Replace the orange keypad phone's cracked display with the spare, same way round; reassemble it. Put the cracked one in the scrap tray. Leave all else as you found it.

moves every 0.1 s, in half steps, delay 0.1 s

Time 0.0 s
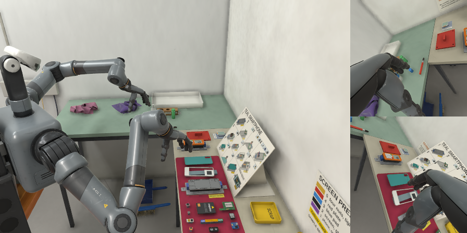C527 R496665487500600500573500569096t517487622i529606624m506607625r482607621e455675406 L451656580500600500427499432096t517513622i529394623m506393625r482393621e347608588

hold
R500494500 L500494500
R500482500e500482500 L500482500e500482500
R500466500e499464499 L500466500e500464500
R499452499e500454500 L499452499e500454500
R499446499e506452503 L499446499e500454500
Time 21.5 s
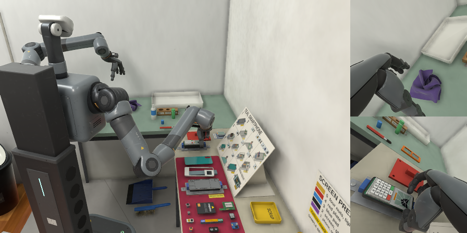C527 R531694552499600500511500599021t517521608i526572610m506544570r487540562e471667468 L412636650500600499467499406096t517513622i529394623m506393625r482393621e316588609

Ri498479489m500500497r500500497
Rm500500497
Rm500500497r500501498
Rm500500497r500501498
hold
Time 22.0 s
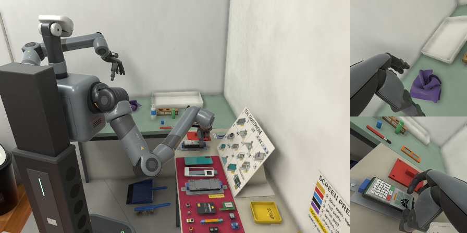C527 R531694552499600500512500599021t517521608i526572610m506544565r487541558e471667468 L412636650500600499467499406096t517513622i529394623m506393625r482393621e316588609

Rt503521493m500501498r500501499
Rr500501499
Rr500501499
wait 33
Rt503519494i499481490
Rt501509498i499491496
Rt500499500i500500501
Ri500501500
Rt500498500i500502500
Rt500498500
hold
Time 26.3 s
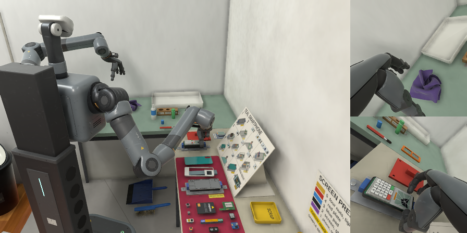C527 R531694552499600500511500599024t517519608i526574610m506545563r486542556e471667468 L412636650500600499467499406096t517513622i529394623m506393625r482393621e316588609

hold
Rt500499500
R500494500
R500484500e499502504
R499484501i500501500m500499504r500499504
Rm500500506r500498506
Ri500500499m500500506r500498508
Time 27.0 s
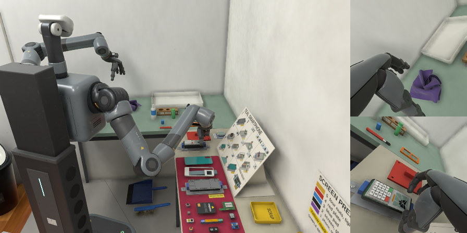C527 R531692552499600500511500599025t517518608i526574610m506544567r487541559e471667469 L412636650500600499467499406096t517513622i529394623m506393625r482393621e316588609

Rm500500506
Rm500500505r500500504
R501506499m500499504
R501514499500502500500t500501500i500499500m500500503r500500502
R500512500t500505500i499495500
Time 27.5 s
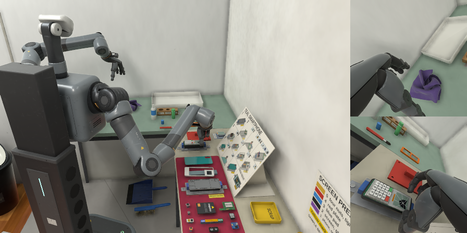C527 R531693552499600500512500599024t517518608i526574609m506544574r487540566e470667469 L412636650500600499467499406096t517513622i529394623m506393625r482393621e316588609

Rm500500501
Ri499495500
Rt500498500i499495500
R500502500t501500499i500499499
Rt501508497i499491496m500500498r500500498
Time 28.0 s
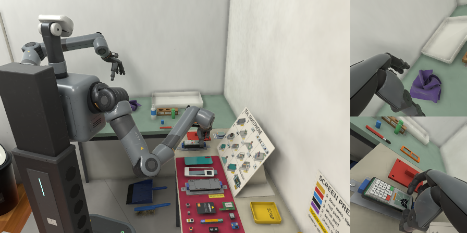C527 R531694553499600500512500599020t517520608i526568609m506544575r487540567e470667469 L412636650500600499467499406096t517513622i529394623m506393625r482393621e316588609

Rt502517495i499485493m500500497r500500497
R499500499t502521494i498482491
Rt502520493m500500497r500500497
Rt502521492i498479489m500500497r500500497
Rm500500497
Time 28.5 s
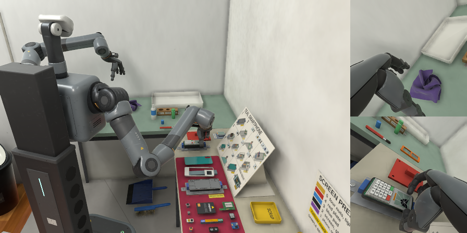C527 R531694552499600500512500599019t517521608i526569609m506544571r487540562e470667468 L412636650500600499467499406096t517513622i529394623m506393625r482393621e316588609

Rt503521492m500500497r500500497
hold
Rm500500497r500500497
hold
R500500500m500500497r500501498
hold
R500498500
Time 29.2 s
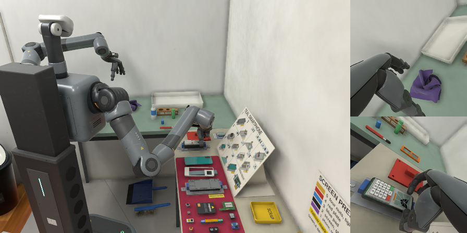C527 R531694552499600500512501599019t517521608i526569609m506544565r487541558e470667469 L412636650500600499467499406096t517513622i529394623m506393625r482393621e316588609

Rm500501498r500501499
hold
R499498499
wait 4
R497496500
hold
hold
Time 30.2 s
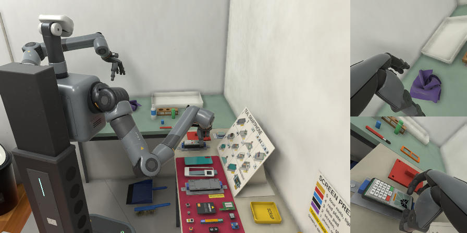C527 R530693552499600500512500599020t517521608i526569609m506545563r487542557e470667468 L412636650500600499467499406096t517513622i529394623m506393625r482393621e316588609

R500498500
R500498500
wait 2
R497490500
R497482500
R497480500
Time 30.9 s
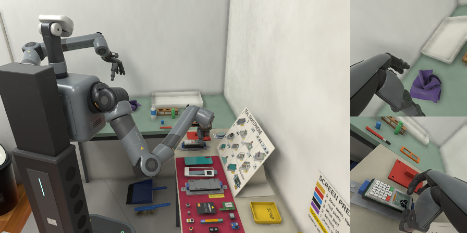C527 R530692552499600500512500599020t517521609i526569609m506545563r487542557e471667468 L412636650500600499467499406096t517513622i529394623m506393625r482393621e316588609

R499482499
R500488500
R500494500
hold
hold
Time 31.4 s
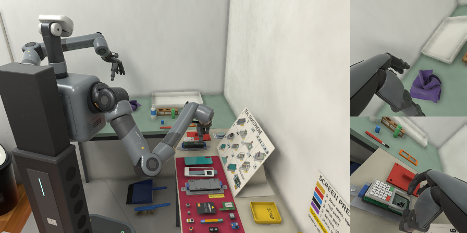C527 R530689552499600500512500599020t517521609i526569609m506545563r487542557e471667468 L412636650500600499467499406096t517513622i529394623m506393625r482393621e316588609

R509494517
R520488537
R534490562
R544496580
R548498588
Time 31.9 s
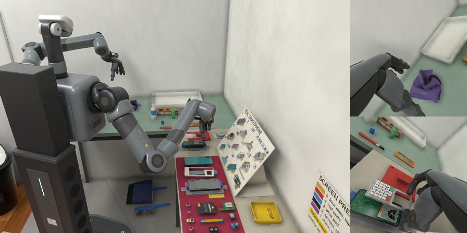C527 R535687562499600500512501599020t517521609i526569609m506545563r487542557e481665478 L412636650500600500467499406096t517513622i529394623m506393625r482393621e316588609

R548498588
R550498589
R548498590501502499500
R547498589
R548498588
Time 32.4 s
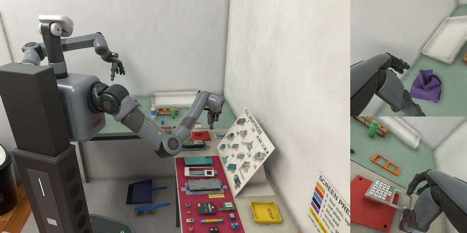C527 R549687587499600499513501599020t517521609i526569609m506545563r487542557e493658501 L412636650500600500467500406096t517513622i529394623m506393625r482393621e316588609

R547500589
R547500589
R543510582
R537522571
R523538545
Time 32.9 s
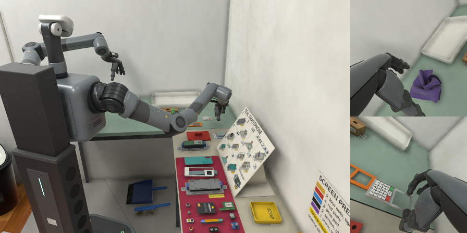C527 R561689609499600499513501599020t517521609i526569609m506545563r487542557e498645527 L412636650500600500467499406096t517513622i529394623m506393625r482393621e316588609

R510548521500502497500
R501550507
R499544501
R499532501
R499518501
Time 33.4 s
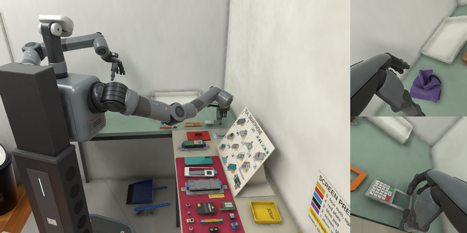C527 R563700614500600499514501599020t517521609i526569609m506545563r487542557e496643533 L412636650500600500467499406096t517513622i529394623m506393625r482393621e316588609

R500506500
hold
hold
R500500500
hold
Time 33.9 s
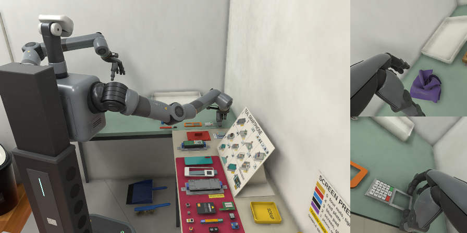C527 R564702614500600499514501599020t517521609i526569609m506545563r487542557e496643534 L412636650500600499467499406096t517513622i529394623m506393625r482393621e316588609

R500504500
R500508500
R500500500
hold
hold
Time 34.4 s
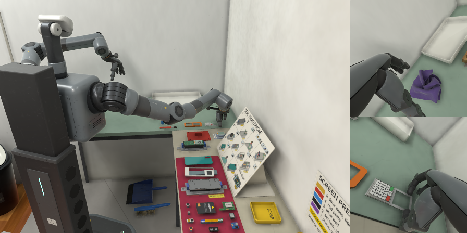C527 R564702614500600499514501599020t517521609i526569609m506545563r487542557e496643534 L412636650500600499467499406096t517513622i529394623m506393625r482393621e316588609

hold
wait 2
Rt503520493i498481491r500501500
R499500499t501509497i499491497
Rt500499500i500501500r500499500
Rr500499500
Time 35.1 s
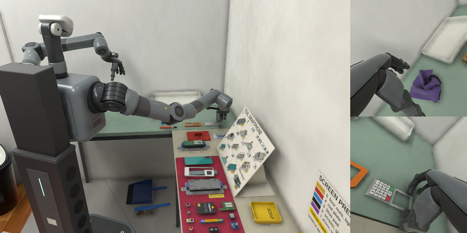C527 R563702614500600499514501599020t517521609i526569610m506545563r486543557e496643533 L412636650500600499467499406096t517513622i529394623m506393625r482393621e316588609

Rt500498500i500502500
Rt500497500i500503500
Ri500505500m500499503r500500502
Rm500499507r500499505
R500498500t501500499m500498507r500499505
R500482500t501501499m500499507r500499506
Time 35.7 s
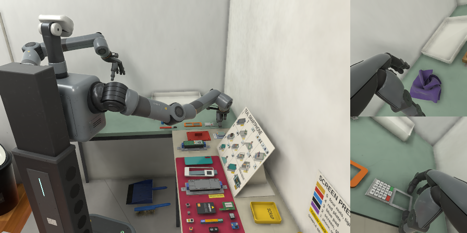C527 R563702614500600499514501599025t516518608i526574609m506544568r487541560e496643533 L412636650500600499467499406096t517513622i529394623m506393625r482393621e316588609

R500460500m500500505r500499505
R496444493m500501504r500500504
R490436482t500501500i500498499r500500503
R477450460t500502500
R463470435t500501500i500499500
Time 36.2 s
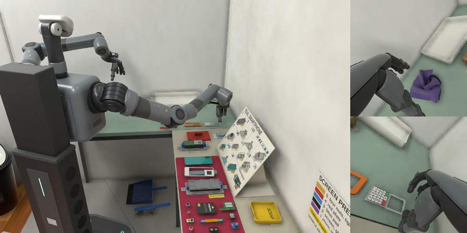C527 R562689611500600499514500599024t517519608i526573609m506544574r487540566e498647524 L412636650500600499467499406096t517513622i529394623m506393625r482393621e316588609

R452488418500498503500t500502500i500498500
R449496412t500506499i499494498m500500498r500500498
R449502412t500502500i500498500m500500501r500499500
R446504412t500503499i500497499m500500499r500500499
R446502412t500498500i500502501m500500501r500500501
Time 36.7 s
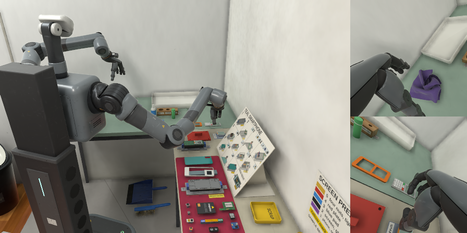C527 R549687589500600500513500599017t517523607i526569608m506544574r487540566e492660497 L412636650500600499467499406096t517513622i529394623m506393625r482393621e316588609

R447502411501498501500
R446504410t500498501m500500501
R447504411
R449504412
R449504415499498501500
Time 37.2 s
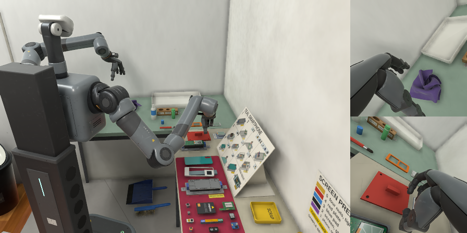C527 R535687565500600501513499599020t517522608i526571609m506544575r487540567e479665474 L412636650500600499467499406096t517513622i529394623m506393625r482393621e316588609

R459510431
R473520456
R487520479
hold
hold
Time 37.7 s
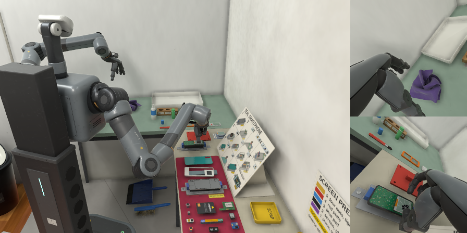C527 R527689552500600500512500599020t517522608i526571609m506544575r487540567e470665465 L412636650500600499467499406096t517513622i529394623m506393625r482393621e316588609

hold
R500510500500500503500
R500518500500498503500
R499520501
R500518500e490508504
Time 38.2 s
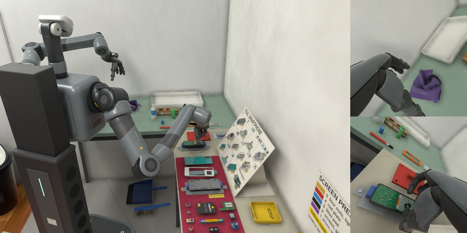C527 R527692552498600500511500599020t517522608i526571609m506544575r487540567e470666465 L412636650500600499467499406096t517513622i529394623m506393625r482393621e316588609

R499516499
R500510500
R500506500
hold
hold
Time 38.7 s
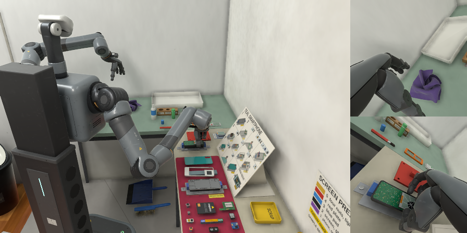C527 R527694552498600500511500599020t517522607i526571609m506544575r487540567e469667466 L412636650500600499467499406096t517513622i529394623m506393625r482393621e316588609

R500502500i500501501
R500500500t500503500i500498500
R500498500t500505500i500496500
Ri500495500
Rt500499500i500495500
Rt500500499i500499500
Rt501503498i500497498m500500498r500500498
Rt501505498i500497498m500500497r500500497
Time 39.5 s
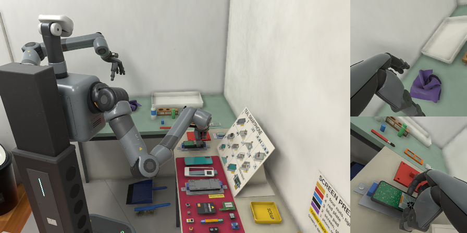C527 R527694552498600500511500599017t517523608i526567609m506544575r487540567e469667466 L412636650500600499467499406096t517513622i529394623m506393625r482393621e316588609

Rt501506499i500495498
Rt501506498i500494498m500500497r500500497
Rt501507498i500493497m500500497r500500497
Rm500500497
R499496501t501508498i500492497m500500497r500500497
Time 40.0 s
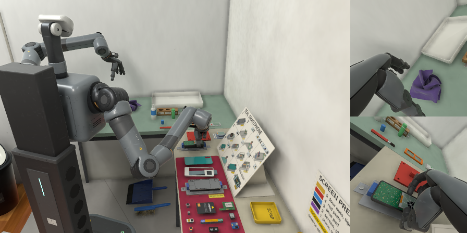C527 R527694552498600500511500599016t517524608i526568609m506544570r487540562e469667466 L412636650500600499467499406096t517513622i529394623m506393625r482393621e316588609

R499478501
R501454499t501510497i499491497m500500497r500501497
R501436490500502500500
R500430475500504500500i499490496m500500497r500501498
R503454441500508500500
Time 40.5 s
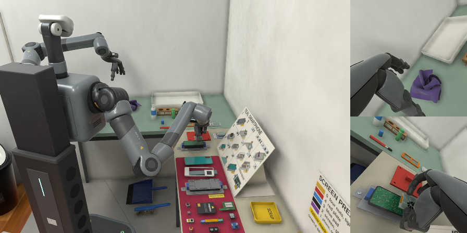C527 R527684551499600500512500599016t517524608i526567609m506544566r487541558e471664464 L412636650500600499467499406096t517513622i529394623m506393625r482393621e316588609

R504482408500512500500
R504498391501516501500m500501498r500501499
R505500390501516501500
R505502393500516500500
R505502393497516500500
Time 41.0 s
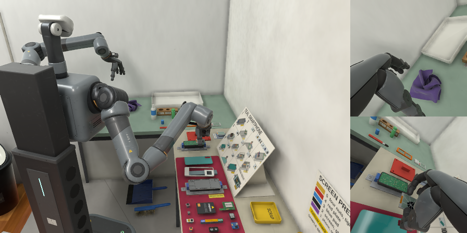C527 R528679525499600501524499597016t517524608i526567609m506545563r487542557e457662452 L412636650500600499467499406096t517513622i529394623m506393625r482393621e316588609

R507500394499514501500e450492473
R508500392499514501500e456492479
R511502392499516501500
R514502392500516500500
R518500394500516500500
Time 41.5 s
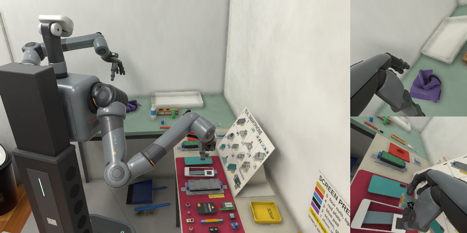C527 R531679496499600501538500592016t517524608i526567609m506545563r486542557e445659446 L412636650500600499467499406096t517513622i529394623m506393625r482393621e316588609

R521500394497516500500
R525502395497516500500
R529500399500516500500
R536500401500516500500
R544500402499516499500
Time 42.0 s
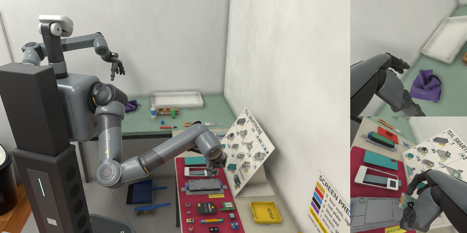C527 R538679468499600501552500586016t517524608i526567609m506545563r486542557e444655441 L412636650500600499467499406096t517513622i529394623m506393625r482393621e316588609

R552500408499516499500
R561500416500514500500
R572500425499514501500
R582500435497516500500
R592500450497516497500
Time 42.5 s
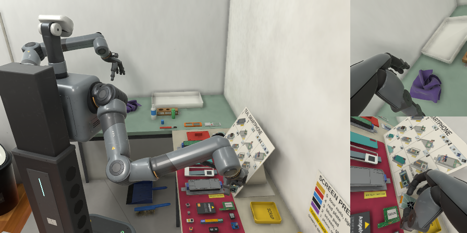C527 R554679444498600501563500577016t517524608i526567609m506545563r486542557e460647440 L412636650500600499467499406096t517513622i529394623m506393625r482393621e316588609

R597500464497516497500
R598510481499516499500
R589522490499514499500
R559542497
R527558501496504499500
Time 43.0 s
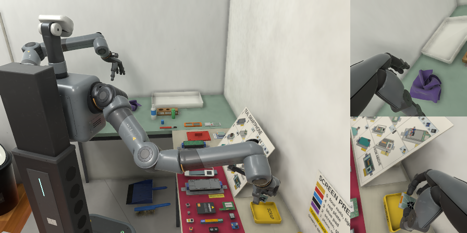C527 R578683437499600501573500568016t517524608i526567609m506545563r486542557e482638448 L412636650500600500467499406096t517513622i529394623m506393625r482393621e316588609

R507560501
R501548501
R500526500
R500508500
R499500501500500500500
